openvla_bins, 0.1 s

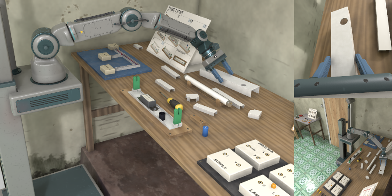R 377 -104 1648, 58 81 -1, -76 54 -37, 61. Base. Camera 1528, 1 -90 -44

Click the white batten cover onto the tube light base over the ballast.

124 125 118 128 128 128 121 128 128 128
